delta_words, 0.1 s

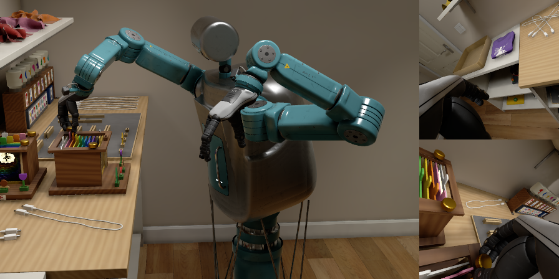R -430 485 1686, 0 100 0, -70 0 71, 19, tips 15 30 124, 24 64 126, 6 64 125. L 34 392 1199, 0 100 0, 73 0 69, 96, tips 15 12 123, 21 -106 124, 4 -106 125. Base. Camera 638, 0 30 96, 100 -1 0

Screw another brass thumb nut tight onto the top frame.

R right 0 ccw 21 open 2t500499500i500501500m500501500 L right 0 B500500500
